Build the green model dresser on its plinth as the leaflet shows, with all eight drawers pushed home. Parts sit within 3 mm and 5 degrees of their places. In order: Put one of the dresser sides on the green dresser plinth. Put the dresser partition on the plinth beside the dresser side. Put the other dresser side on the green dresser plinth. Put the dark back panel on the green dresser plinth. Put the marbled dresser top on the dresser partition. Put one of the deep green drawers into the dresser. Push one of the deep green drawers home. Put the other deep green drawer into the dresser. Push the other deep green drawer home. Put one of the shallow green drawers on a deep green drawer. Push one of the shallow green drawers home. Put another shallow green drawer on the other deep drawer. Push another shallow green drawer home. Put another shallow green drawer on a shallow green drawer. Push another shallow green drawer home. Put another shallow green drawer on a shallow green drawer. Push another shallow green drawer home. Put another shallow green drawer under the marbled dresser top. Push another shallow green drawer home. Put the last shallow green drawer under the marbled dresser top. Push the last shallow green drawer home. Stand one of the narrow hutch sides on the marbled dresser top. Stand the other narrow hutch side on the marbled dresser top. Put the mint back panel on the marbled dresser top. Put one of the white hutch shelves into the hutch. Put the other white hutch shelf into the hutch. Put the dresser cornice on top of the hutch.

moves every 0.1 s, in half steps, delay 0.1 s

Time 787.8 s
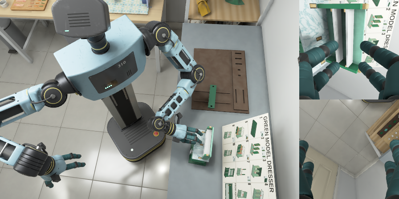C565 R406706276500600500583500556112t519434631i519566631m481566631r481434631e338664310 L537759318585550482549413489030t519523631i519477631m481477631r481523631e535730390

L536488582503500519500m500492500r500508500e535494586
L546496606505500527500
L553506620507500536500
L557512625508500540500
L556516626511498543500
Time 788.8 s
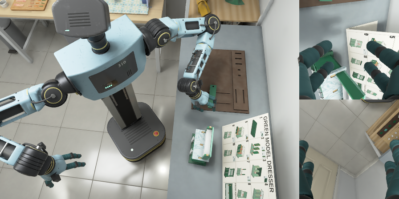C565 R406706276500600500583500556112t519434631i519566631m481566631r481434631e338665310 L557763363550586488583448481048t519532631i519468631m481468631r481532631e553702437

L553518626512498548500
L554518625512498548500
L558524622511498546500
L558536616507498542500e483432493
L552562600506498534500e500496497
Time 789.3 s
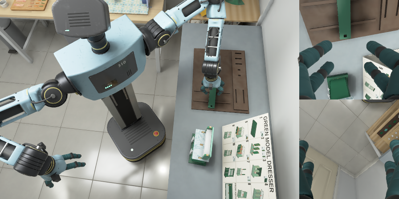C565 R406706276500600500583500556112t519434631i519566631m481566631r481434631e338665309 L567768389519598497596481477048t519532631i519468631m481468631r481532631e552660443

L543588584505498527500e512548505
L529610565504498520500
L520616551505500515500
L512602532502500509500
L503578519
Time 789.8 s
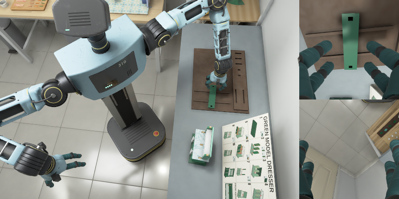C565 R406706277500600500583500556112t519434631i519566631m481566631r481434631e338664310 L574788404500600500598500478048t519532631i519468631m481468631r481532631e554668443

L499546508
hold
hold
hold
hold
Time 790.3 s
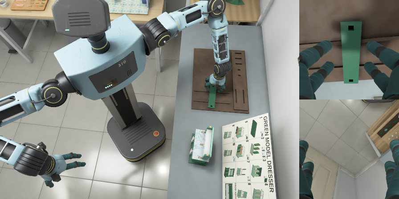C565 R406706276500600500583500556112t519434631i519566631m481566631r481434631e338664310 L575796405499600500598501478048t519532631i519468631m481468631r481532631e554679444

hold
hold
L497498500
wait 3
L502514499
L504528499500498500500
